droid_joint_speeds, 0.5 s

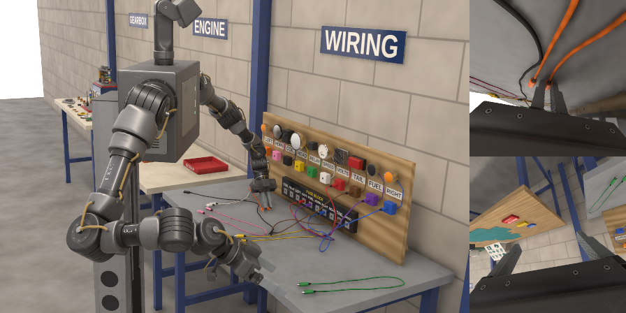R joints -18 37 33 115 -58 -20 52, 448 -474 233, 80 22 -57, -27 96 0, 110. L joints 30 61 -81 43 -28 51 16, 367 578 16, 27 -58 -77, 91 42 0, 12. Torso joints 936. Base. Camera 479 -1631 865, -12 96 -27, 99 13 3

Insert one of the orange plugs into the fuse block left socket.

[0.00, 0.00, 0.00, 0.00, 0.00, 0.00, 0.00, 0.00, -0.18, 0.28, 0.34, 0.53, 0.01, -0.29, 0.24, 1.00, 0.000, 0.000, 0.000, 0.000]
